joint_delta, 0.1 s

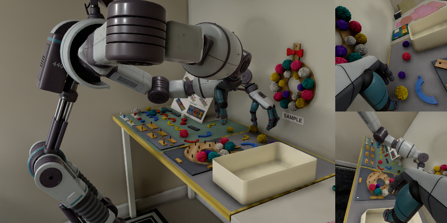R joints 65 104 -52 132 116 -45 -41, 440 -381 260, 0 0 -100, 50 86 0, 49, tips 21 23 153, 33 93 154, 9 93 154. L joints 77 3 -48 64 56 -70 -27, 833 -170 90, 0 1 -100, -39 92 1, 51, tips 21 -23 153, 33 -94 155, 9 -94 155. Torso joints 479. Base. Camera -213 -1273 620, 42 86 -29, 89 -45 -5

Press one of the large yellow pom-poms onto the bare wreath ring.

R500500500500500500500499t501500500i500499500m500499500 L499501500502499500501501t500500500i500500500m500499500 B500500500
